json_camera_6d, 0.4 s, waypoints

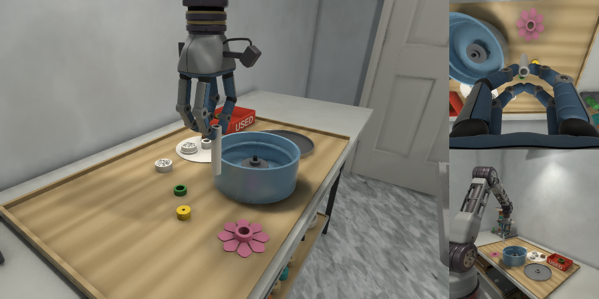R -29 -40 464, -1 90 44, -56 36 -75, 11, tips 18 -13 146, 18 14 146, -18 5 144, -18 -6 143. Base. Camera 362, 1 -90 -44
{"arm": {"position": [-0.029, -0.040, 0.464], "rotation": [0.826, 0.255, -0.503, -0.564, 0.356, -0.745], "gripper": 0.011, "thumb": [0.018, -0.013, 0.146], "index": [0.018, 0.014, 0.146], "middle": [-0.018, 0.005, 0.144], "ring": [-0.018, -0.006, 0.143]}, "base": [0.000, 0.000, 0.000]}

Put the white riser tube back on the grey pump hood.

{"arm": {"position": [0.048, -0.110, 0.555], "rotation": [0.826, 0.254, -0.504, -0.564, 0.360, -0.743], "gripper": 0.000, "thumb": [0.018, 0.000, 0.141], "index": [0.018, -0.005, 0.139], "middle": [-0.018, -0.005, 0.139], "ring": [-0.018, 0.004, 0.139]}, "base": [0.000, 0.000, 0.000]}
